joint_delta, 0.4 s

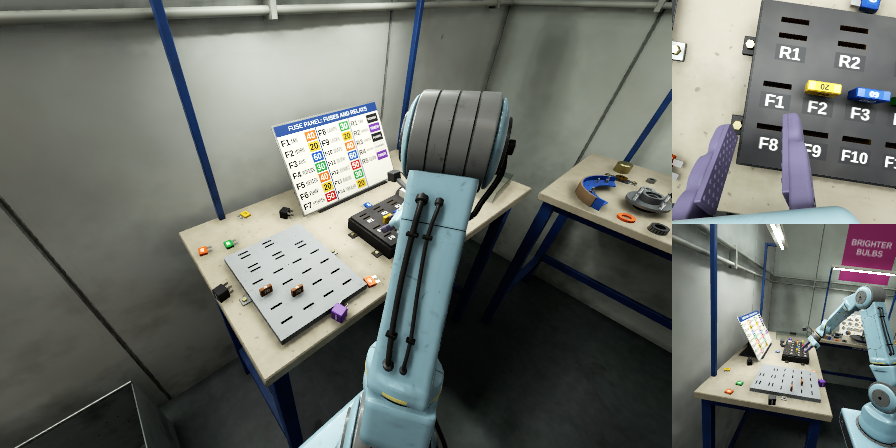R joints 53 22 -10 112 45 58 39, 397 -371 91, 64 10 -77, 31 -94 14, 38. Torso joints 425. Base. Head -38 38. Camera 8 131 562, 61 -49 -62, -62 -78 0

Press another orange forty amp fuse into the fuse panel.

R307425433546129428709500 B500500500
